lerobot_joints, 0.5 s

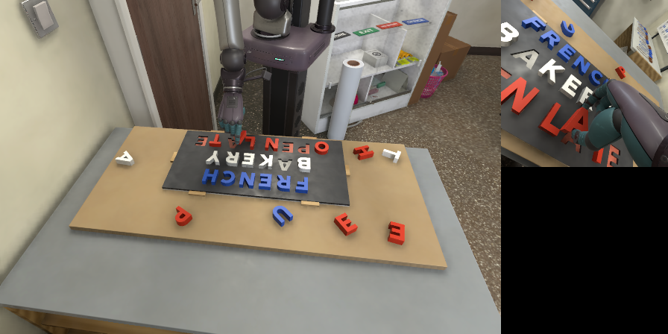R joints 7 43 9 134 -20 -31 -8, 414 74 73, 0 0 -100, 90 44 0, 24, tips 15 19 124, 15 70 125, 7 45 63, -10 43 56, -22 41 51. Torso joints 778. Base. Camera 1029 491 682, -60 -36 -71, -50 86 -2
{"j1.pos": 7.2, "j2.pos": 43.2, "j3.pos": 9.5, "j4.pos": 133.8, "j5.pos": -20.3, "j6.pos": -31.3, "j7.pos": -7.7, "grip.pos": 25, "thumb_x.pos": 14.6, "thumb_y.pos": 19.1, "thumb_z.pos": 124.3, "index_x.pos": 14.7, "index_y.pos": 70.4, "index_z.pos": 125.3, "middle_x.pos": 6.7, "middle_y.pos": 45.0, "middle_z.pos": 62.6, "ring_x.pos": -10.0, "ring_y.pos": 43.1, "ring_z.pos": 55.8, "little_x.pos": -21.8, "little_y.pos": 41.4, "little_z.pos": 51.2, "t1.pos": 777.7, "forward.pos": 0.0, "left.pos": 0.0, "turn_left.pos": 0.0}

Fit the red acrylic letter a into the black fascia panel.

{"j1.pos": 9.4, "j2.pos": 47.1, "j3.pos": 7.3, "j4.pos": 133.3, "j5.pos": -20.7, "j6.pos": -35.2, "j7.pos": -8.5, "grip.pos": 9, "thumb_x.pos": 15.2, "thumb_y.pos": 33.1, "thumb_z.pos": 121.4, "index_x.pos": 16.3, "index_y.pos": 56.8, "index_z.pos": 122.3, "middle_x.pos": 6.7, "middle_y.pos": 45.0, "middle_z.pos": 62.5, "ring_x.pos": -10.1, "ring_y.pos": 43.4, "ring_z.pos": 55.6, "little_x.pos": -21.2, "little_y.pos": 40.9, "little_z.pos": 51.5, "t1.pos": 777.7, "forward.pos": 0.0, "left.pos": 0.1, "turn_left.pos": 0.0}
